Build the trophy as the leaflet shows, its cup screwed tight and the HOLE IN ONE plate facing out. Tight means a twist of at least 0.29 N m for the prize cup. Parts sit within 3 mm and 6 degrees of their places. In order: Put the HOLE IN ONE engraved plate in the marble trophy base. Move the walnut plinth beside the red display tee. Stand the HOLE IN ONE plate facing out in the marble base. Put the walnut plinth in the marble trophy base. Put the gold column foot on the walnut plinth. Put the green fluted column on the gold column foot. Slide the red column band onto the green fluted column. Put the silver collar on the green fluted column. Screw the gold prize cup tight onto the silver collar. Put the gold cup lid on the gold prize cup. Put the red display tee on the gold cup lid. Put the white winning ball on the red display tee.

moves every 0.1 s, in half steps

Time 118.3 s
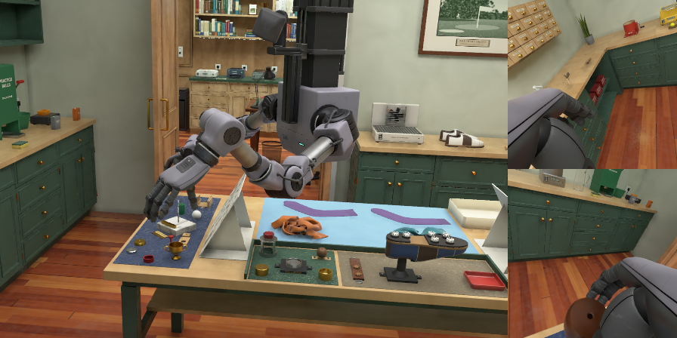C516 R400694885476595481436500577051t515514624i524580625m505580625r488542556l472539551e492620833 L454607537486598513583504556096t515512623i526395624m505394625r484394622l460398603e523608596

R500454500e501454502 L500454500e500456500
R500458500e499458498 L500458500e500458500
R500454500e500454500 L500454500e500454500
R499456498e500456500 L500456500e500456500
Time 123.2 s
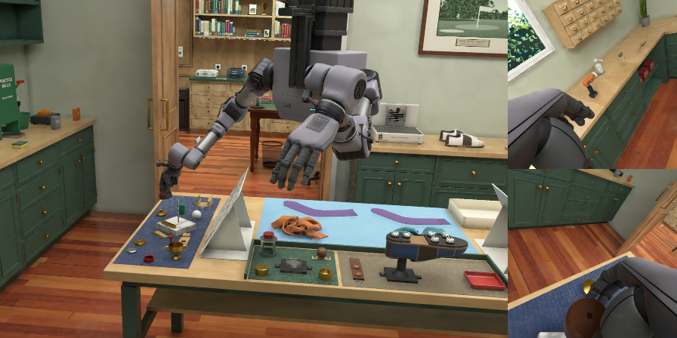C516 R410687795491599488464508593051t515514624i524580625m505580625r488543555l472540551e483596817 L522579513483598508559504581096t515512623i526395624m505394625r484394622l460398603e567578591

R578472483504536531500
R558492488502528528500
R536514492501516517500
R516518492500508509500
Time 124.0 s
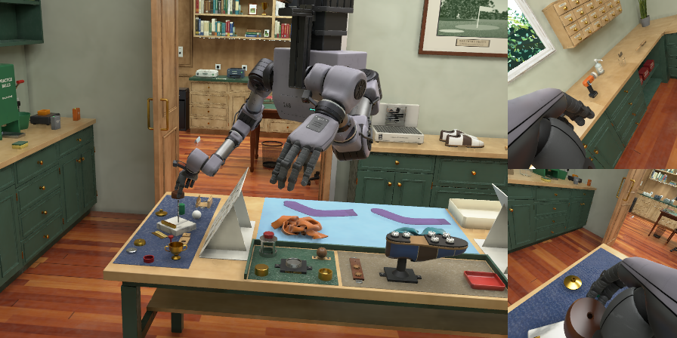C516 R423686792469595495483500599051t515514624i524580625m505580625r488543555l472540551e498604816 L522579513483598508558504581096t515512623i526395624m505394625r484394622l460398603e567578591

R501504497502500499500
R503510496
R503516496502500499500
R500520500
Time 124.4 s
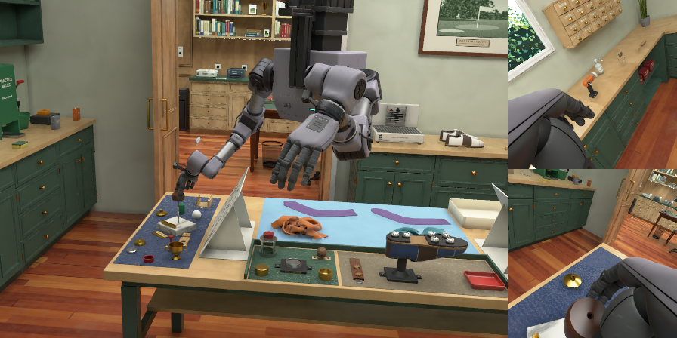C516 R423689792470595496483499599051t515514624i524580625m505580625r488543555l472540551e500607814 L522579513483598508558504581096t515512623i526395624m505394625r484394622l460398603e567578591

R500530500
R499540498
R499554498
R500562500
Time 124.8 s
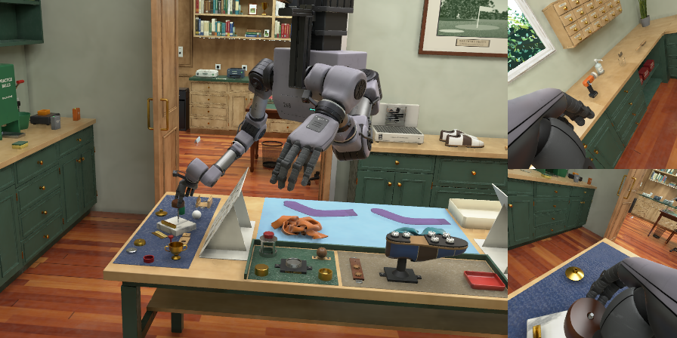C516 R423698792470595496483499599051t515514624i523580625m505580625r488543555l472540551e503614807 L522579513483598508558504581096t515512623i526395624m505394625r484394622l460398603e567578591

R500566500500500500500
R500566500
R500560500
R500554500
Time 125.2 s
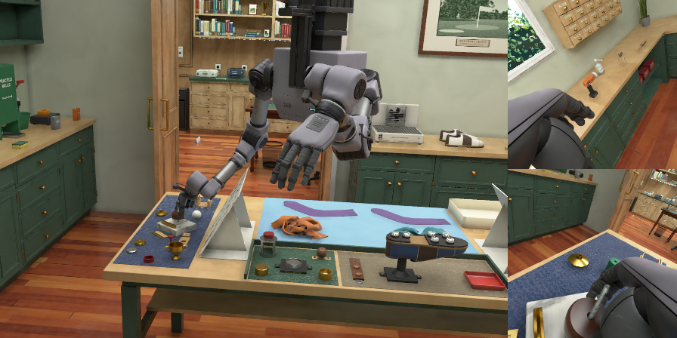C516 R423711792470595496483499599051t515514624i523580625m505580625r488543555l472540551e505622797 L522579513483598508558504581096t515512623i526395624m505394625r484394622l460398603e567578591

R500540500
R500522500
R500508500
hold
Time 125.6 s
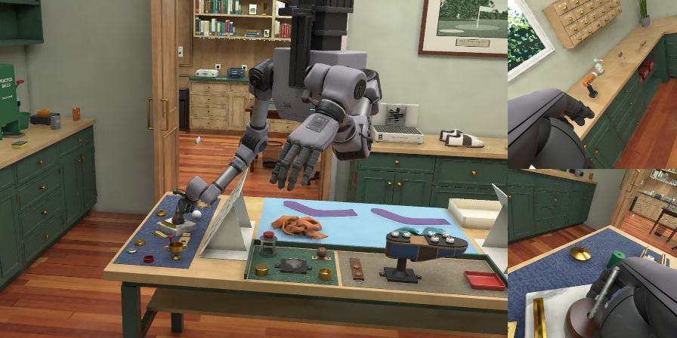C516 R423716792470595496483499599051t515514624i523580625m505580625r488543555l472540551e505625793 L522579513483598508559504581096t515512623i526395624m505394625r484394622l460398603e567578591

R500500500t500518498
hold
R500496500
R500478500
R500456500
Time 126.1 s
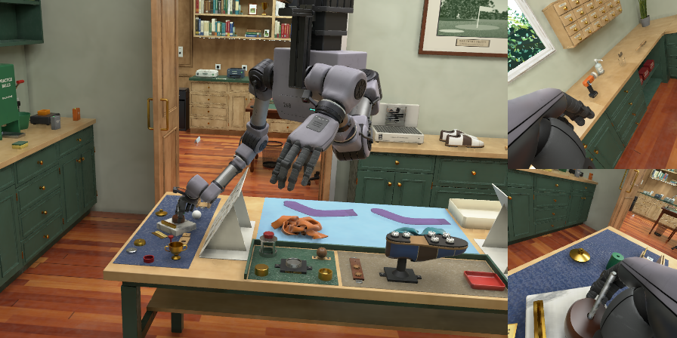C516 R423713792470595496483499599051t514514624i523580625m505580625r488543555l472540551e505624794 L522579512483598508559504581096t515512623i526395624m505394625r484394622l460398603e567578591

R500438500
R500434500
R500432500
R498432501t503518497
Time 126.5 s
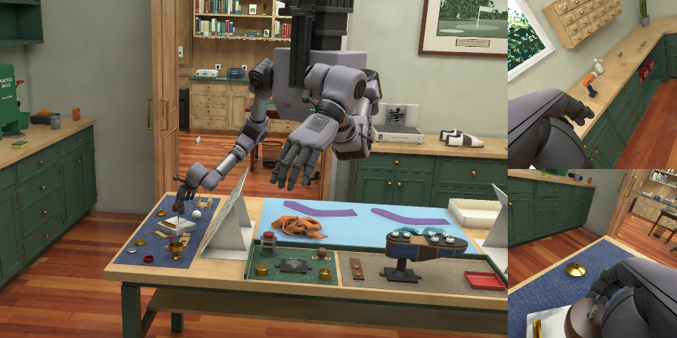C516 R423699792470595496483499599051t514514624i523580625m505580625r488543555l472540551e504617804 L522579513483598508559504581096t515512623i526395624m505394625r484394622l460398603e567578591

R498432501
R499432503
R497432504
R496432502499498498500
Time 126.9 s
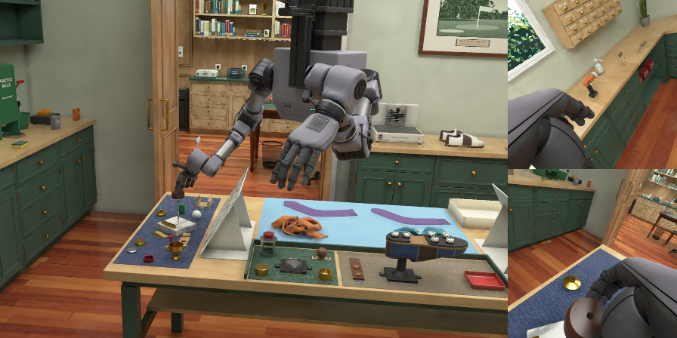C516 R423684792470595496483499599051t515514624i523580625m505580625r488543555l472540551e499605815 L522579513483598508559504581096t515512623i526395624m505394625r484394622l460398603e567578591

R499448489498486486500
R504466476495474471500
R505502464493462461500
R506528457489454457500
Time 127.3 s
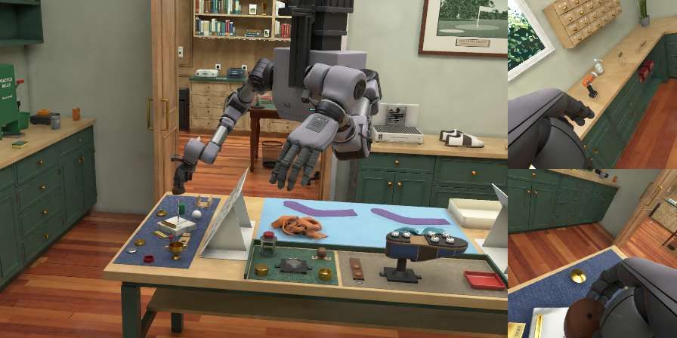C516 R424681786492599488464508593051t515514624i523580625m505580625r488543555l472540551e486590822 L521579513483598508559504581096t515512623i526395624m505394625r484394622l460398603e567578591

R507540455486450460500
R502536453484448466500
R500532453482448471500
R499528450479448474500
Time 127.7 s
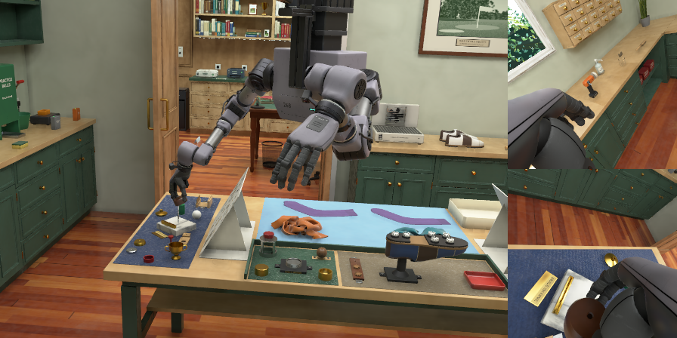C516 R427688776522595479437531571051t515514624i523580625m505580625r488543555l472540551e485594819 L522579513483598508558504581096t515512623i526395624m505394625r484394622l460398603e567578591

R496524449480446481500
R495520447478444486500
R492516446476444491500
R487512449476446496500
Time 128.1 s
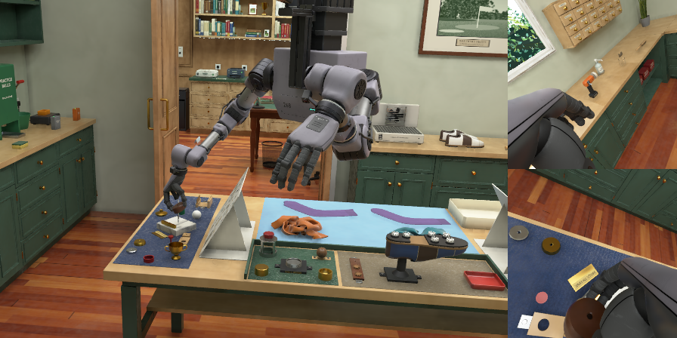C516 R426692765540589477419546536051t515514624i523580625m505580625r488543555l472540551e484599815 L522579513483598508558504581096t515512623i526395624m505394625r484394622l460398603e567578591

R486510447476446500500
R484508448476444505500
R478504448476446511500
R473500448476450516500t500518497
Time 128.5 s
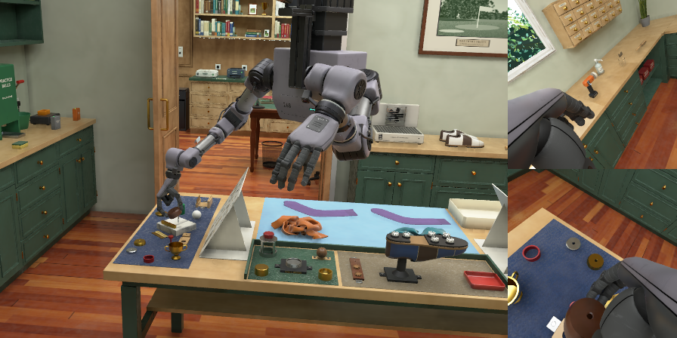C516 R422693754545587479411545494051t515514624i523580625m505580625r488543555l472540551e482604811 L522579513483598508558504581096t515512623i526395624m505394625r484394622l460398603e567578591

R472498449476452520500
R470496450478452524500
R466496452481454529500
R463498453480458532500
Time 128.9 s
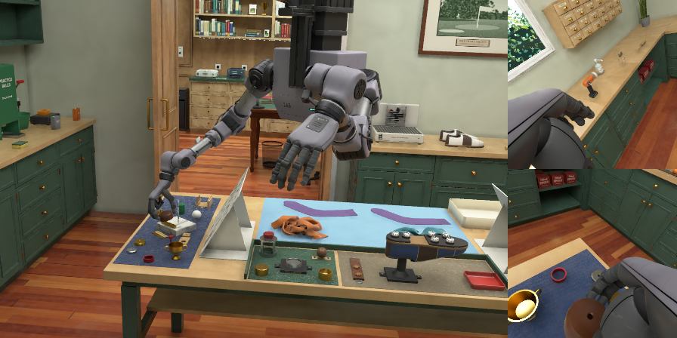C516 R415693743536591479413525457051t514514624i523580625m505580625r488543555l472540551e481608806 L522579513483598508558504581096t515512623i526395624m505394625r484394622l460398603e567578591

R460506461482464533500
R456516472489470532500
R458536482491478528500
R464558490495484522500
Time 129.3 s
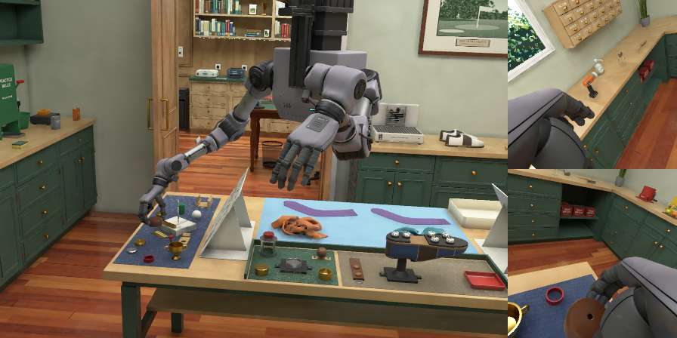C516 R406698738521595477421503439051t514514624i523580625m505580625r488543555l472540551e479614799 L522579513483598508558504581096t515512623i526395624m505394625r484394622l460398603e567578591

R480584496497492512500
R497596493498496505500t503518498i500492500
R512590488
R516566483500498500500
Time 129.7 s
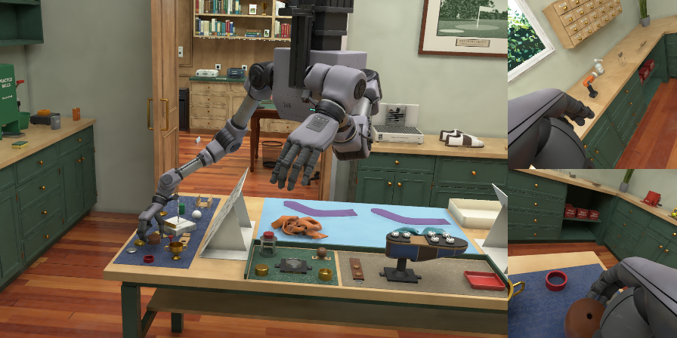C516 R406716735518595476422499437051t515514624i523580626m505580625r488543555l472540551e477622783 L522579513483598508558504581096t515512623i526395624m505394625r484394622l460398603e567578591

R511536490
R503512496
hold
hold
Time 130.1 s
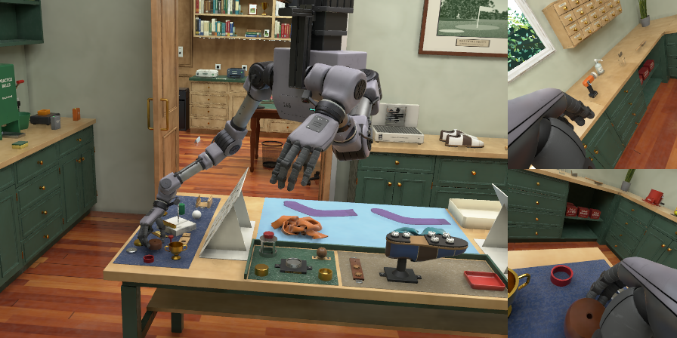C516 R406719734519595476423499437051t515514624i523580626m505580625r488543555l472540551e477624779 L522579513483598508559504581096t515512623i526395624m505394625r484394622l460398603e567578591

hold
R500510500497500499500
R498518501496500497500
R497518499
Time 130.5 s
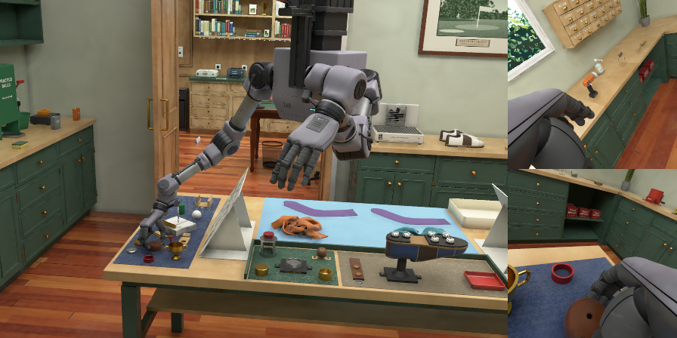C516 R406722734520595475423499436051t515514624i523580626m505580625r488543555l472540551e475624777 L522579513483598508558504581096t515512623i526395624m505394625r484394622l460398603e567578591

R497514499t500518497m500491499
R500508500500500500500
R500502500
hold
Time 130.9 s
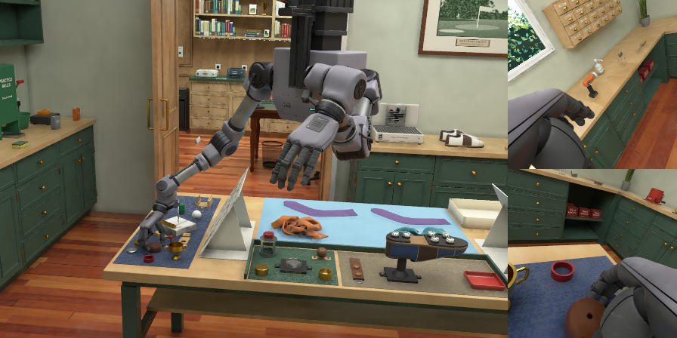C516 R406723734520595474423499437051t514514624i523580626m505580626r488543555l472540551e473624774 L522579513483598508559504581096t515512623i526395624m505394625r484394622l460398603e567578591

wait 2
Rt501513498i500494499m500492498
R501500502t500505500i500498500m500497500
R501496502t500499500i500501500m500501500
R500490500
R502468499i500501500m500501500
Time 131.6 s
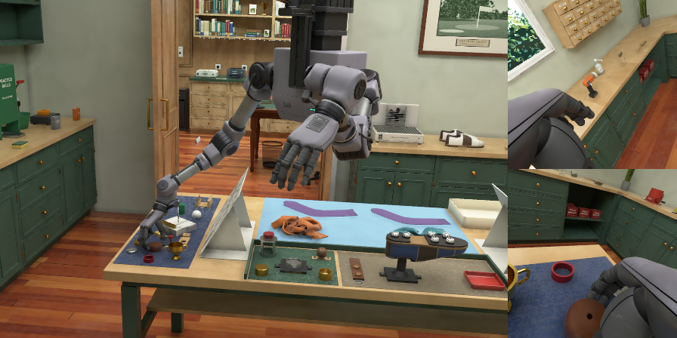C516 R406722734520595474423499437055t514512624i524582626m505582626r488543555l472540551e474624775 L522579513483598508559504581096t515512623i526395624m505394625r484394622l460398603e567578591

R508448503t500499500i500501500m500501500
R535442508t500497500i500503500m500503500
R559448508t501494500i501506500m500506500r500498505l500499504
R572468508t501493500i501507500m500507500r500499505l501497505
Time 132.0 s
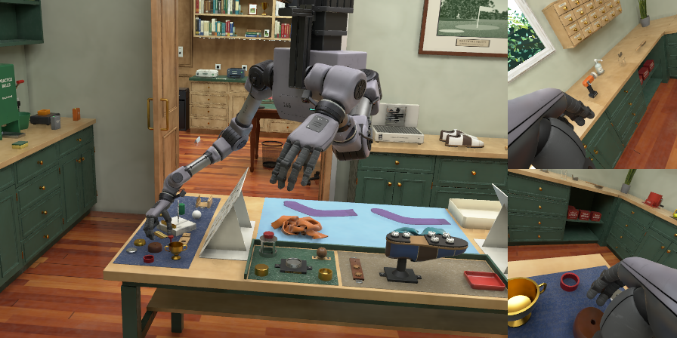C516 R414710736519595475423499436063t515508624i524586626m505586626r488542558l472539553e483621790 L522579513483598508559504581096t515512623i526395624m505394625r484394622l460398603e567578591

R562488506r500499505l501498506
R539498504r500499505l500499504
Rr500499505l500500503
Rr500499504l500500502
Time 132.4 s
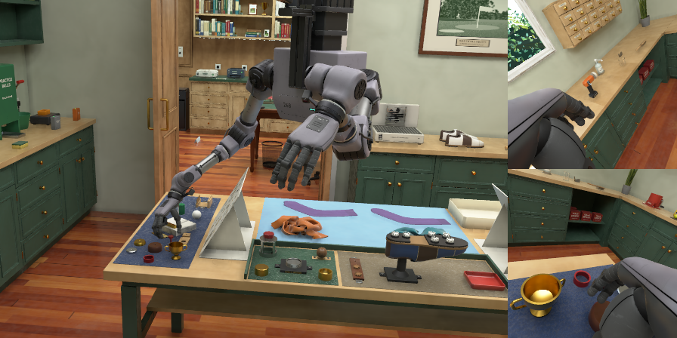C516 R421710737520595475423499437070t515505624i524589626m505589626r489541564l473538558e490620797 L522579513483598508558504581096t515512623i526395624m505394625r484394622l460398603e567578591

hold
Rr500499501
Rt500498500i500502500m500495498
Rt500493500i501507500m500477490
Rt500488500i501512500m500462472
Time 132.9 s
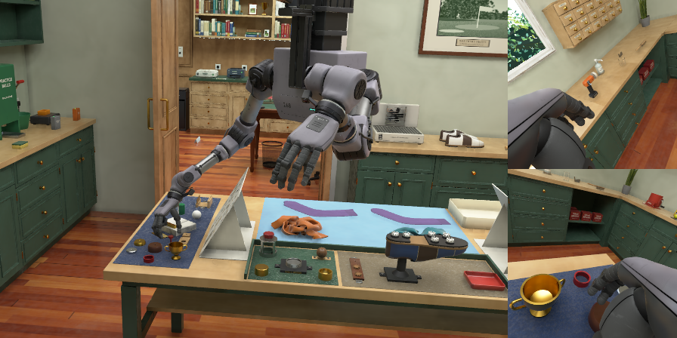C516 R421710737520595474423499437070t515502624i525592626m505581623r489540566l473538559e490620796 L522579513483598508558504581096t515512623i526395624m505394625r484394622l460398603e567578591

Rt500486499i501513499m500462460
Rm500478461
Rt500495499m500492476
Rm500498490
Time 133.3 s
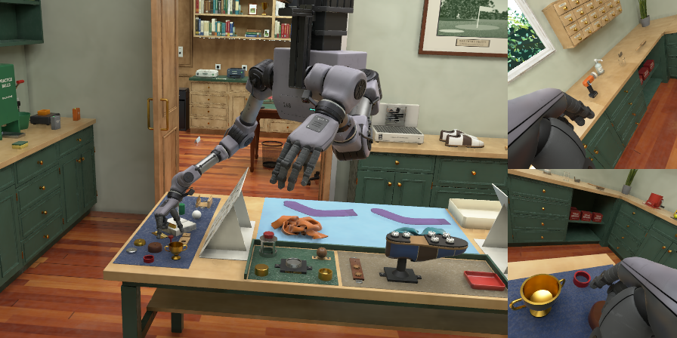C516 R421710737520595474423499437071t515488623i526604625m505544578r489540566l473538559e490620796 L522579513483598508559504581096t515512623i526395624m505394625r484394622l460398603e567578591

Rm500499497
R498498501500502500500
R487488506503512501500m500500499
R474478515506524504500
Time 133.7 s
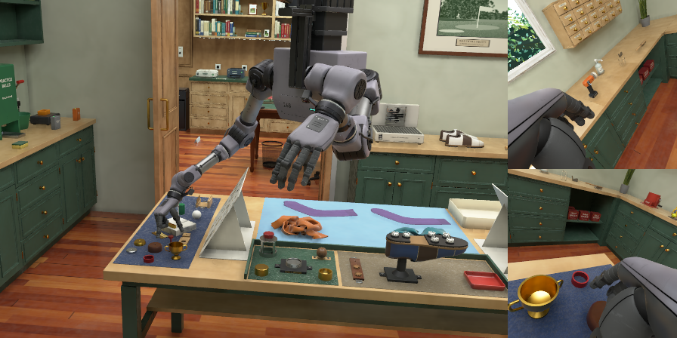C516 R420709737519595474421499439071t515488623i526604625m505543575r489540566l473538559e490619797 L522579513483598508559504581096t515512623i526395624m505394625r484394622l460398603e567578591

R459482521510540506500
R448494527515554508500
R446502526517562508500
R448506527519566507500
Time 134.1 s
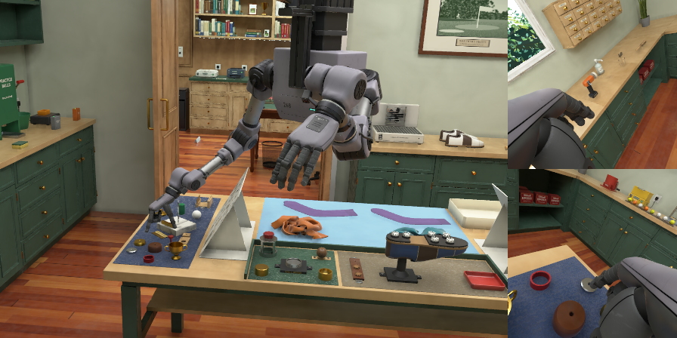C516 R410707743507598479404500470071t515488623i526604625m505543574r489540566l473538559e494623794 L522579513483598508559504581096t515512623i526395624m505394625r484394622l460398603e567578591

R455510532520568506500
R464512537520570504500
R477512544520568500500
R486510551521568497500
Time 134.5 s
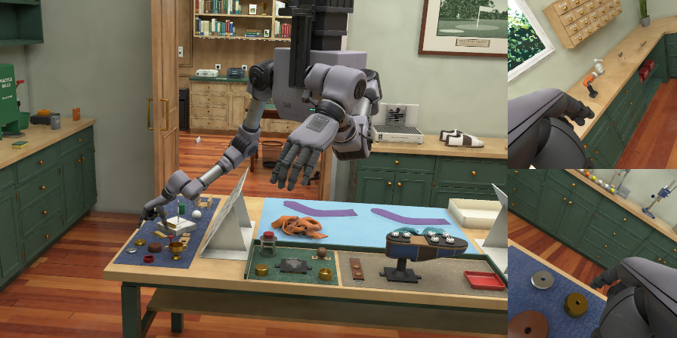C516 R402709751498600492402500519071t515488623i526604625m505543574r489540566l473538559e494628784 L522579513483598508558504581096t515512623i526395624m505394625r484394622l460398603e567578591

R497510555522568494500
R508512558521570492500
R516514563519568489500
R520518566516566488500
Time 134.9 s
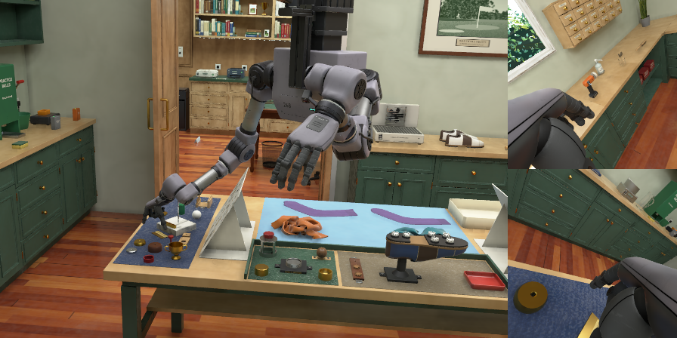C516 R402711762501600504419499558071t515488623i526604625m505543574r489540566l473538559e490630776 L522579513483598508558504581096t515512623i526395624m505394625r484394622l460398603e567578591

R518524558513548490500
R516530543507530492500
R511522524505514496500
hold
